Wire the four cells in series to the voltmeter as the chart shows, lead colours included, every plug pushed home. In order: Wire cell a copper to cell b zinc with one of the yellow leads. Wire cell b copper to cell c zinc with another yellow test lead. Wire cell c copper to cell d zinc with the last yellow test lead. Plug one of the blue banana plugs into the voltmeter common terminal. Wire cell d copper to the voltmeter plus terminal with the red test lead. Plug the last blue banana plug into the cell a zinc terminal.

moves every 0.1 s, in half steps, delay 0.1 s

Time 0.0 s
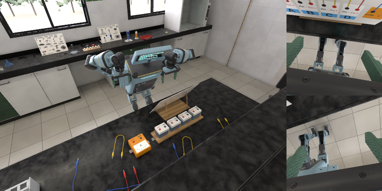C539 R452652478500600500410500457110e390621518 L546663504500600501410501457110e598630558

hold
E510499
E535495
E569491
E599487
E615485
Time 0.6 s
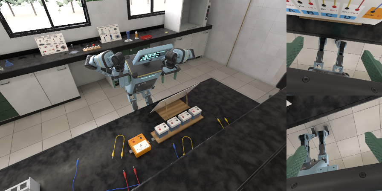C539 R452652478500600500410500457110e390621518 L546663504500600501410501457110e598630558

E610486
E587489
hold
hold
hold
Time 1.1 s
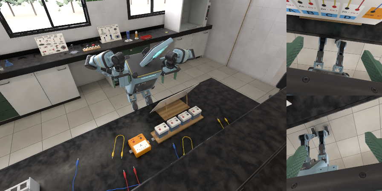C539 R452652478500600500410500457110e390621518 L546663504500600501410501457110e598630558

hold
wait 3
E497500
E479501
E448502
E414503
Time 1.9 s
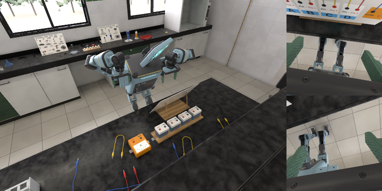C539 R452652478500600500410500457110e390621518 L546663504500600501410501457110e598630558

E386504
E370505
E369505
E383504
E411503
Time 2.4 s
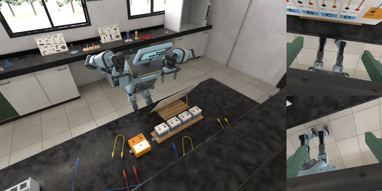C539 R452652478500600500410500457110e390621518 L546663504500600501410501457110e598630558

E447502
hold
hold
hold
hold
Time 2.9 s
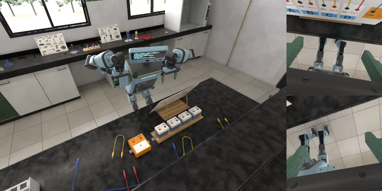C539 R452652478500600500410500457110e390621518 L546663504500600501410501457110e598630558

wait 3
R504502500500500498500
R510504503502502494500
R518510503507504489500
R528514506509504483500
R535516509512506477500e488524481
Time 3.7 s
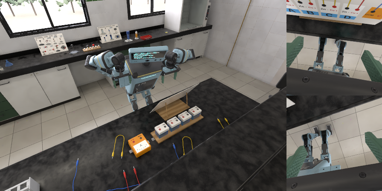C539 R456654479508600504409509459110e389623516 L546663504500600501410501457110e598630558

R545514514516510471500e484530477
R553512518521514466500e482534476
R556508523527518460500e480538476
R560500527534520457500e476546476
R562488527540524455500e476550476
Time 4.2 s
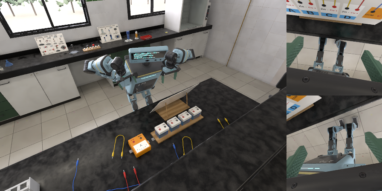C539 R468656484537591519412541475110e384632510 L546663504500600501410501457110e598630558

R560476527548528452500e474556476
R554462525558530451500e470564479
R547448518566534451500e469570481
R535436509574536452500e469574487
R520426496584536453500e466578495
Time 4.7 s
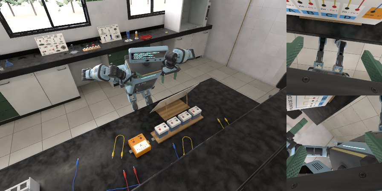C539 R483647490577549540438573529110e377649505 L546663504500600501410501457110e598630558

R502420478592534453500e466582501
R483418460600532456500e467582507
R465424441606530457500e466582517
R446436423610528457500e468582525
R429452410614524457500
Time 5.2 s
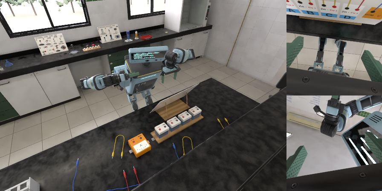C539 R478625478595475520485519597110e368670508 L546663504500600501410501457110e598630558

R416474401616518457500
R404500398616514457500e472572552 Le500500498
R396526399614514455500e471562564
R390554403618512454500
R390574417612510453500
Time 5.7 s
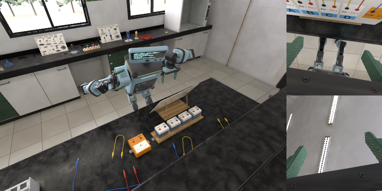C539 R452628451577450459486425565110e360688522 L546663504500600501410501457110e598630557

R395590433606510453500
R400606452602510452500
R408616472596512452500
R418618491590512455500
R427618508586514457500e496516578
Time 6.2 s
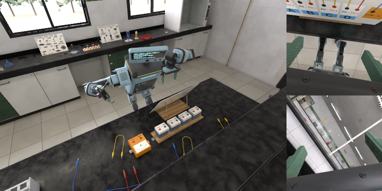C539 R426657440554482417450415486110e357699543 L546663504500600501410501457110e598630558

R436616523582514459500e498504576
R445608536575516462500e500504572
R454600542569516466500e503496562
R462590547563516469500e503492558
R468580552556516475500e506490551
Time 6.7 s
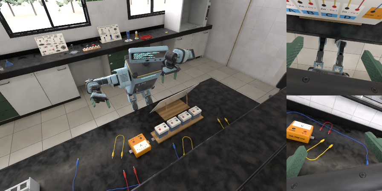C539 R413683449542523412424457452110e357699562 L546663504500600501410501457110e598631557

R472568550550516478500e504490548
R478556548542516481500
R482548543535514485500
R485538537531510489500
R490528529525508492500
